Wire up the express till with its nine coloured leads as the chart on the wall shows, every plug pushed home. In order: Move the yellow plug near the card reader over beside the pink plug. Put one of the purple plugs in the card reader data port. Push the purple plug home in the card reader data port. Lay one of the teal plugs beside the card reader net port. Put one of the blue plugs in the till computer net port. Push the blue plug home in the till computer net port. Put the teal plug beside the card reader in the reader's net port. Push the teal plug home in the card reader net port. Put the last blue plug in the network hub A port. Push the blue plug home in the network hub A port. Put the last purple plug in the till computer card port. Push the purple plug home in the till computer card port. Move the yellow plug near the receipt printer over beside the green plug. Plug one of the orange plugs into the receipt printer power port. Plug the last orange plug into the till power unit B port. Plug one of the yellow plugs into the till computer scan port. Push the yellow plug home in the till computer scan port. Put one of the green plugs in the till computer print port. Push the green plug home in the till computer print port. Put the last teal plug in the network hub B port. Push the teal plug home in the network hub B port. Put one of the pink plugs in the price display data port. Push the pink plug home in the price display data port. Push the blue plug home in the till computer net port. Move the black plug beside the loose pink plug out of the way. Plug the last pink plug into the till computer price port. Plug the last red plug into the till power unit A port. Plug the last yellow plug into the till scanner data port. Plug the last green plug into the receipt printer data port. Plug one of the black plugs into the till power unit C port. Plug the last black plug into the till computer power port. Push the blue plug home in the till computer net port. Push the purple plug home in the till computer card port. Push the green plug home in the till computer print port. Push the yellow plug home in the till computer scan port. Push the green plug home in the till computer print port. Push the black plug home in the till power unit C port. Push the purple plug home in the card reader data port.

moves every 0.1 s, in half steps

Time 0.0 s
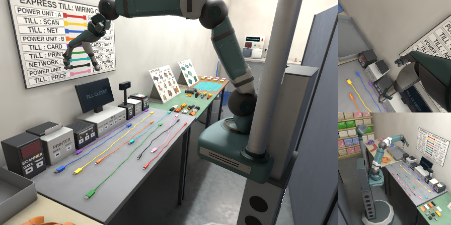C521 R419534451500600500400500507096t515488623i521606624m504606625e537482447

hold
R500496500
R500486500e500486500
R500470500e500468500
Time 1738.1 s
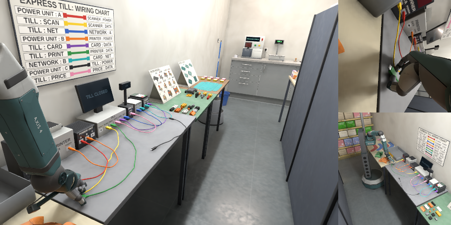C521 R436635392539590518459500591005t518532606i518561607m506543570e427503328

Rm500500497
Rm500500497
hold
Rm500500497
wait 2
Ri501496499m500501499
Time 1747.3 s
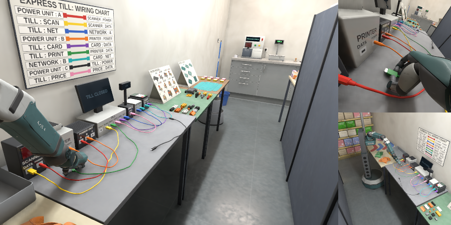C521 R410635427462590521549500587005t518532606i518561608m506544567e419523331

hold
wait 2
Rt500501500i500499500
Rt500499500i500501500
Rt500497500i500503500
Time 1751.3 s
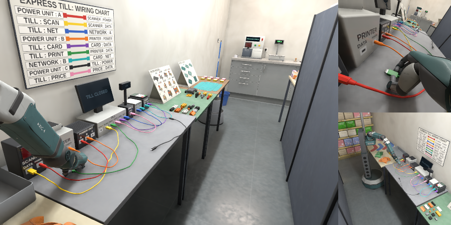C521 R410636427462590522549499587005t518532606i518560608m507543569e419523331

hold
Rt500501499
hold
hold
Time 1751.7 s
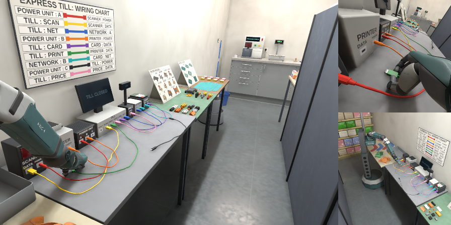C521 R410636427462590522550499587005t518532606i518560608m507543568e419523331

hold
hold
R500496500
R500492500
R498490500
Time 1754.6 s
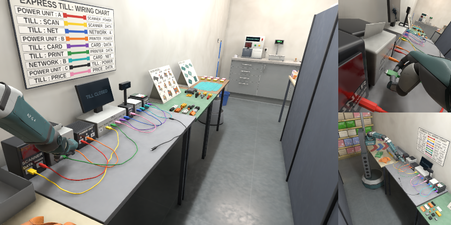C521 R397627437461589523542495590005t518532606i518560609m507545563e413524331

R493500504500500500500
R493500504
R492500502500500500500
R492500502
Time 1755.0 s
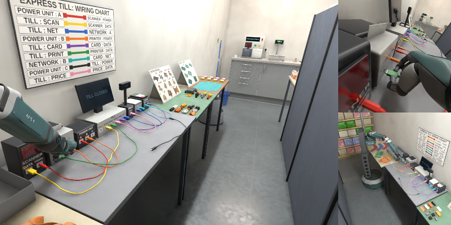C521 R396627437461589523542496591005t518532606i518560609m507545563e413526331

R493498504500500502500
R493500504
R493500504
hold
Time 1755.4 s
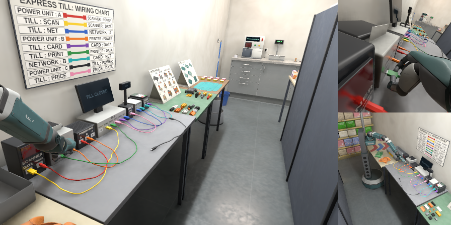C521 R395627438460589523542496591005t517532606i518560609m507545563e412527331

Rt502510495i503488493m500500499
Rt502512494i503486492
Rt502514493i503484490
Rt502516492i502483489
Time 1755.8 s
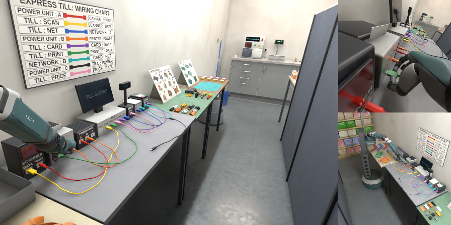C521 R394627438460589523542496591005t517533606i520560609m507545563e412527331

Rt503518490i502481487
Rt502516491i503483489
R500500500t502514493i503486491
Rt503521488i505480486
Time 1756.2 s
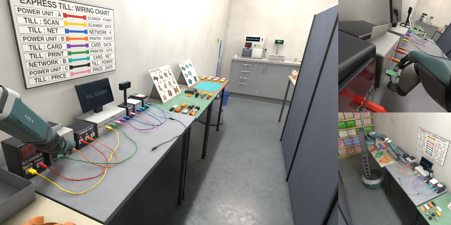C521 R394627438460589523542496591005t518532607i519560609m507545563e412527331

R496500501t504526482i506475480
R494500501t504529479i506473477
hold
R495498503
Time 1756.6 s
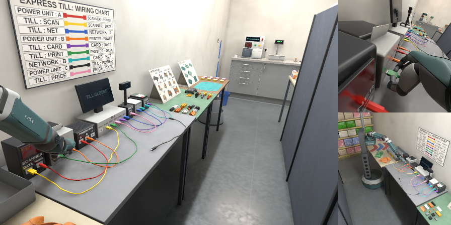C521 R394627438460589523542496591005t518533607i518560609m507545563e412527331

R493498504
R493500504500500500500
R493500504
R491498504
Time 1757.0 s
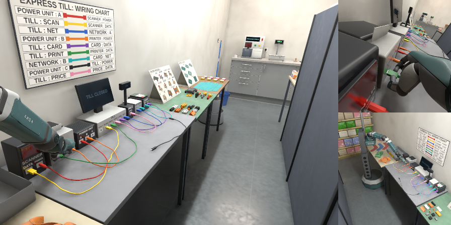C521 R393627438460589523542496591005t517533607i518560609m507545563e412527331

hold
R493500504500500500500
hold
hold
R493498504
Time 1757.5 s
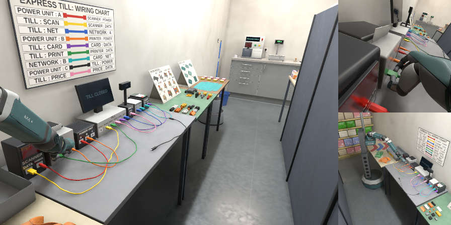C521 R393627439459589522542496591005t517533607i518560609m507545563e412528331

R491498504
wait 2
R493500504
R496500501
R500500500
R502500500
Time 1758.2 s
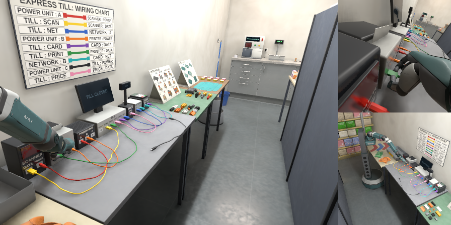C521 R393627438459589523542496591005t518533607i518560609m507545563e411527331

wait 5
Rt502516491i503484490
Rt499500500i500499500
Rt500498500i500502500
Rt500495500i499504500
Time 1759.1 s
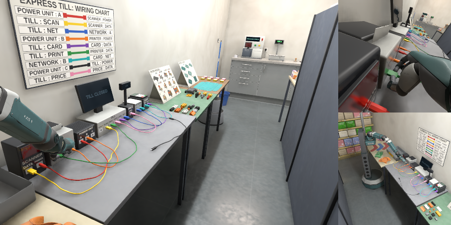C521 R393627438460589523542496591006t518532607i518561609m507545563e412527331

Rt500494500i499507499m500499503
Rm500499507
Rt500499499i500503499m500499509
Ri500500499m500499507
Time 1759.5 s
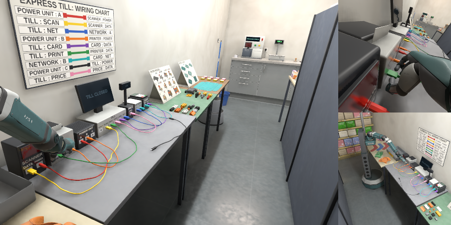C521 R393627438460589523542496591014t518527607i517567608m507543569e412527331

Ri500499500m500500505
hold
hold
Rm500500501
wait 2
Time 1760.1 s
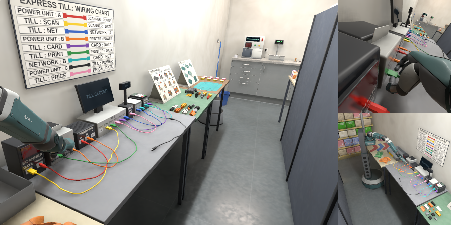C521 R393627438460589523542496591012t518528606i517566608m507543574e412527331

R503492497
R513478493500500498500
R528462487
R539448482501502496500
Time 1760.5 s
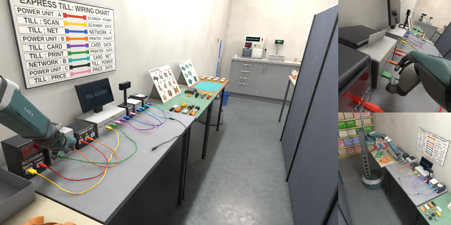C521 R397621436461589523543495590012t518528606i517566608m507543574e413521331

R548438476501502496500
R550432469500502494500
R550428463499502494500
R549424459499502494500
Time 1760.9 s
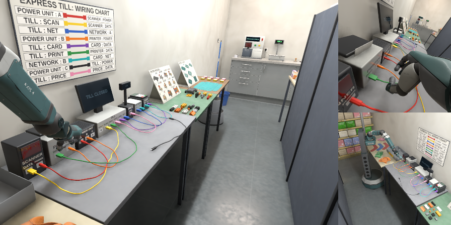C521 R408606429465591524544493590012t518528606i517566608m507543574e417502328

R545424456499502494500
R542428454498500492500
R534434448498496490500
R524438438495492489500
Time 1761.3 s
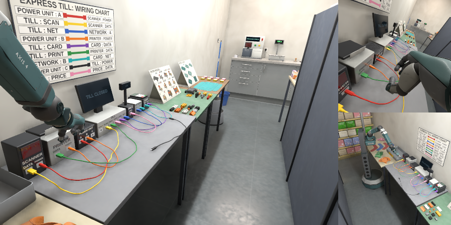C521 R416591418470593523542491590012t518528606i517566608m507543574e421484320

R509448428494488485500
R493460421492482484500
R477470415491476480500
R466476405488470478500
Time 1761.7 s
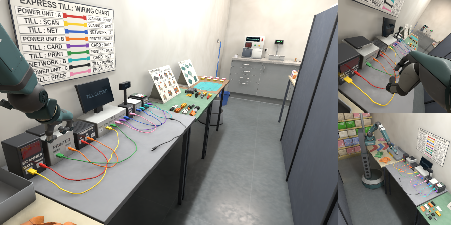C521 R415583401480597515528491596012t518528606i517566608m507543574e421469309

R460480399488466478500
R455482394488464478500
R451482393488464478500
R449484395489462480500
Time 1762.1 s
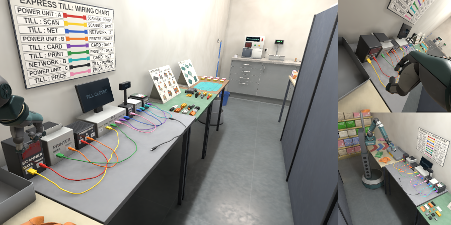C521 R406579378494600504501496600012t518528606i517566608m507543574e417458297

R446486398489462482500
R440490400490462484500
R435494403490462484500
R428496409490462486500
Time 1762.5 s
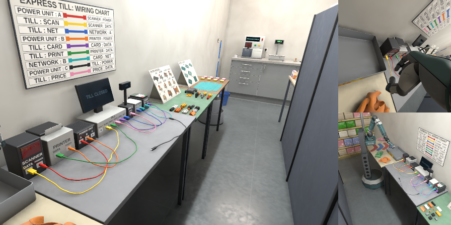C521 R395577356506600498474504596012t518528606i517566608m507543574e413451284

R424498412491462488500
R423500414491462490500
R421500415492462492500
R421500415492462492500
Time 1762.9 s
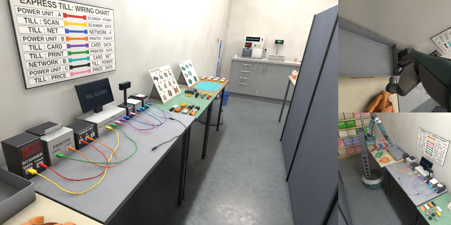C521 R380577338514599495449511585012t518528606i517566608m507543574e409447275

R421500415492462492500
R423502416492462492500
R432502426492468494500
R447500443495476495500
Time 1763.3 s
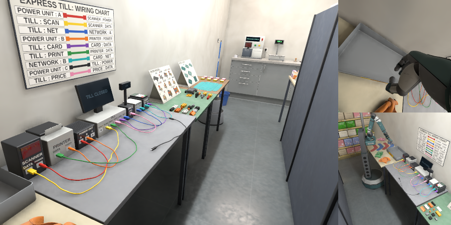C521 R367577323521598495431519569012t518528606i517566608m507543574e405446269

R462500464498484499500
R479500483
hold
R495500497498500500500
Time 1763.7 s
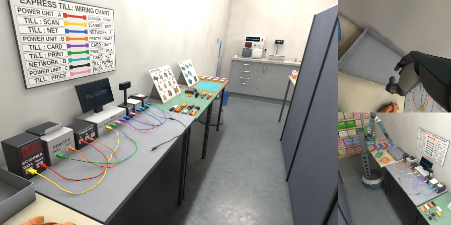C521 R364577320522597496427519566012t518528606i517566608m507543574e404445267

hold
hold
hold
hold
B494500500
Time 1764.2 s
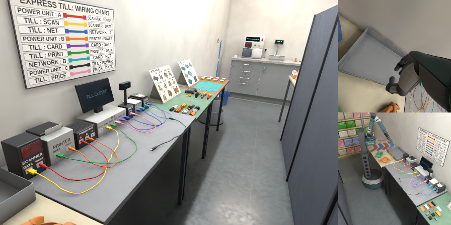C521 R364577319522597495427520566012t518528606i517566608m507543574e404445268

B484500500
B473500500
B463500500
B453500500
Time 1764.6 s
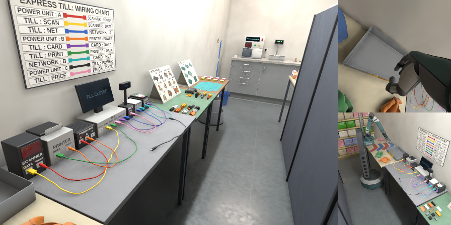C521 R371577312522597495427520566012t518528606i517566608m507543574e411445261

B445500501
B440500501
B436500501
B433500500
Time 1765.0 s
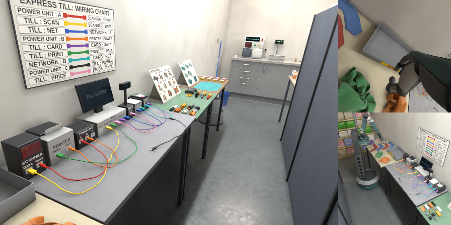C521 R390577295522597495427520566012t518528606i517566608m507543574e430445243

B433500500
B435500500
B438500500
B444500500
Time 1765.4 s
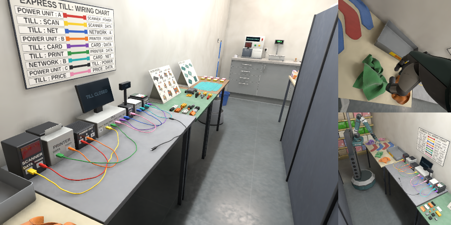C521 R410577276522597495427520566012t518528606i517566608m507543574e451445224

B452500501
B461500501
B471500500
B481500500
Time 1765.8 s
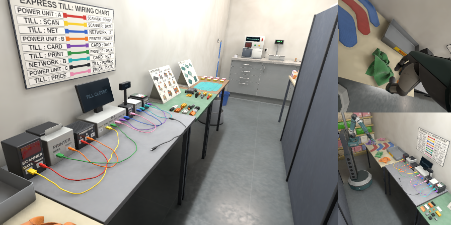C521 R423577264522597495427519566012t518528606i517566608m507543574e463445212

hold
B499500496
B501500488
B500500479
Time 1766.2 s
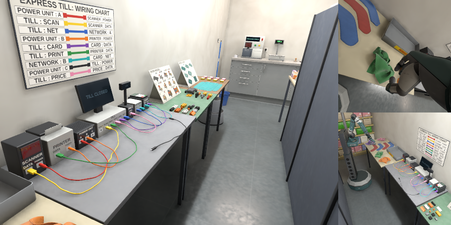C521 R425577263522597495427520566012t518528606i517566608m507543574e465445211

R504500499500500500500 B500500471
R502500501 B500500464
B500500456
B500500449
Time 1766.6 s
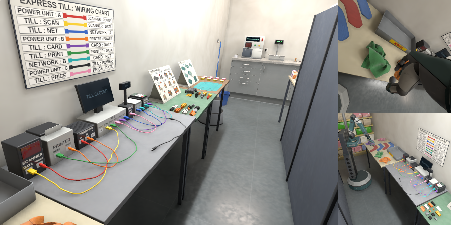C521 R433577269522597493434520572012t518528606i517566608m507543574e469445214

B500500442
B500500437
B500500432
R502500500 B500500427
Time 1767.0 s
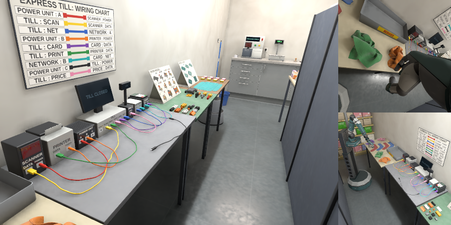C521 R450577278520597489448520583012t518528606i517566608m507543574e476445218

B500500423
B500500420
R500500502 B500500418
B500500417
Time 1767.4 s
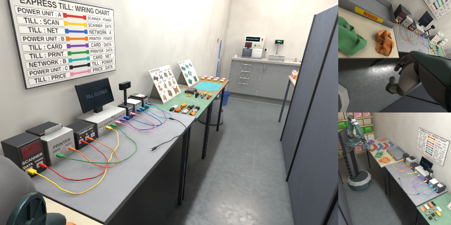C521 R478577286517597484471520594012t518528606i517566608m507543574e485445220

B500500416
B500500417
B500500418
B500500420
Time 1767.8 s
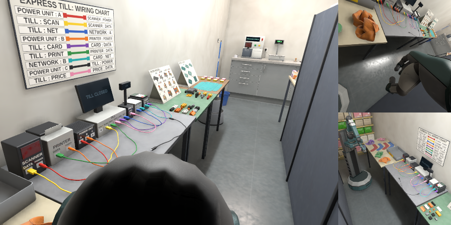C521 R501577286513597481492520598012t518528606i517566608m507543574e496445221

B500500422
B500500427
B500500431
B500500436
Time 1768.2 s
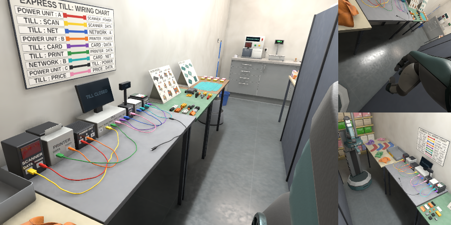C521 R525577281508597479515520597012t518528606i517566608m507543574e505445219

B500500442
B500500449
B500500456
B500500463
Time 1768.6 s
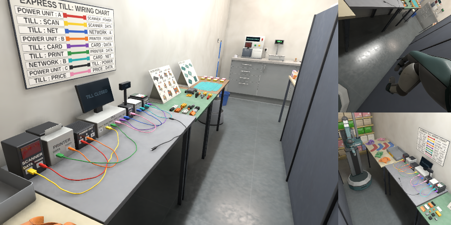C521 R543577274504597478532520593012t518528606i517566608m507543574e511445216

R498500500 B500500471
B500500479
B500500487
hold
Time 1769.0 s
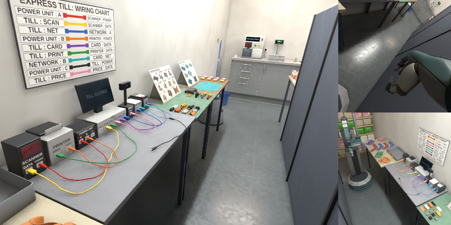C521 R549577270503597478538520590012t518528606i517566608m507543574e513445215

B503500499
B508500500
R500500502 B513500500
B518500501
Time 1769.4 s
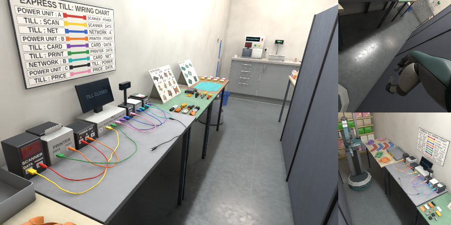C521 R551577272503597478539520590012t518528606i517566608m507543574e515445218

B523500501
B528500500
B532500500
B537500500
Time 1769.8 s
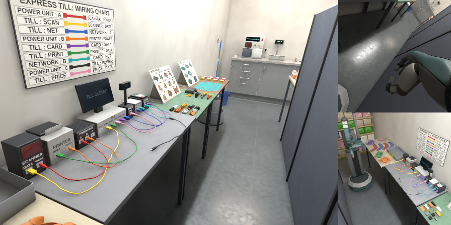C521 R554577281503597478539520590012t518528606i517566608m507543574e519445228

B542500500
B546500500
B550500500
B553500500
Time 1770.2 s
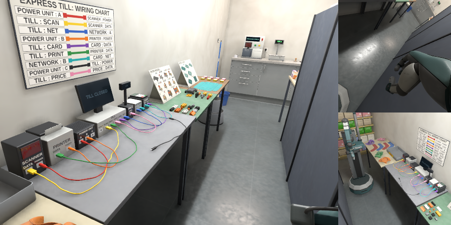C521 R563577301503597478538520590012t518528606i517566608m507543574e527445246

B557500500
B560500500
B564500499
B566500499
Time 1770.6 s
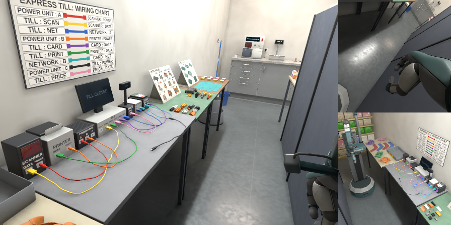C521 R573577324503597478539520590012t518528606i517566608m507543574e537445270

B568500500
B570500500
B572500500
B574500500
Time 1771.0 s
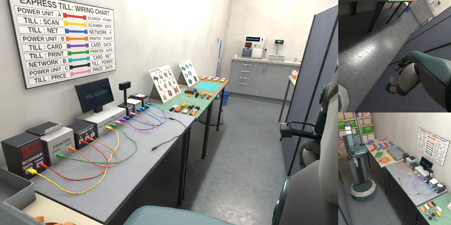C521 R586577352502597478539520590012t518528606i517566608m507543574e550445297

B575500500
B575500500
B575500500
B576500500
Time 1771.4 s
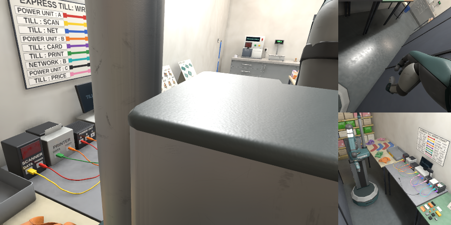C521 R599577382502597478539520590012t518528606i517566608m507543574e563445327

B575500500
B574500500
B573500499
B573500499
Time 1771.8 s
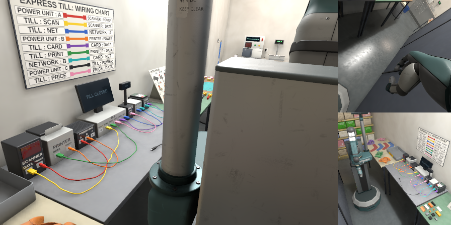C521 R610577407502597478539520590012t518528606i517566608m507543574e576445356

B570500500
B568500500
B566500500
B563500500
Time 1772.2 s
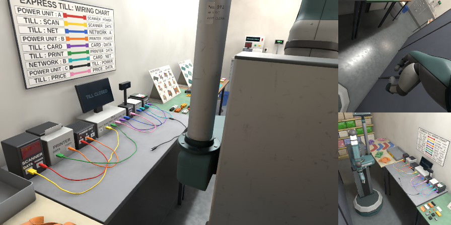C521 R623577435502597478539520590012t518528606i517566608m507543574e588445383

B560500500
B557500500
B553500500
B549500500
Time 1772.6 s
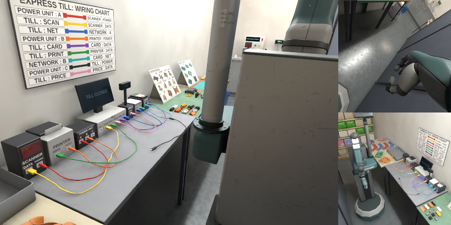C521 R634577461502597477539520590012t518528606i517566608m507543574e598445406

B545500500
B541500500
B537500500
B532500500
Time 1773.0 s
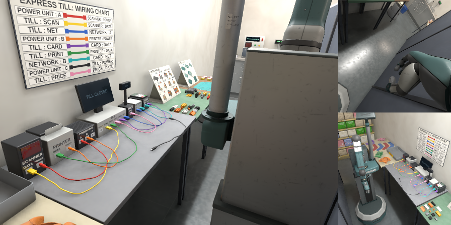C521 R641577476502597477539520590012t518528606i517566608m507543574e605445423

B528500500
B523500500
B517500500
B512500500
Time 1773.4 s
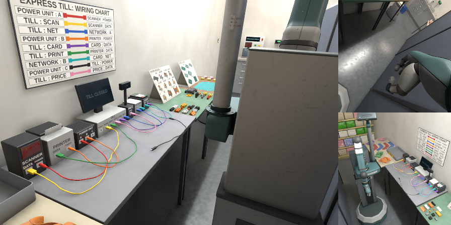C521 R645577486502597477539520590012t518528606i517566608m507543574e609445432

B507500500
hold
B500500504
B501500511
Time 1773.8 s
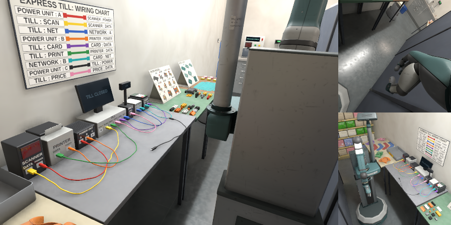C521 R646577488502597477539520590012t518528606i517566608m507543574e610445434

B501500519
B502500525
B502500531
B502500538
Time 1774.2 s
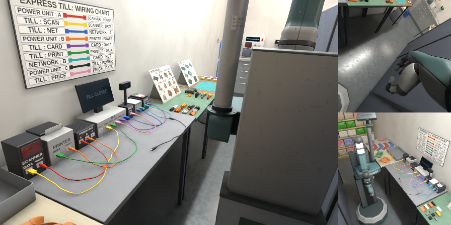C521 R641577492504597478533520592012t518528606i517566608m507543574e608445436

R498500500 B502500544
B503500550
B504500555
B504500561
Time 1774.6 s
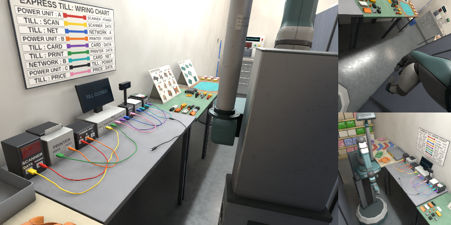C521 R626577501507597479518520596012t518528606i517566608m507543574e602445439

B504500565
B504500569
B504500573
B505500577
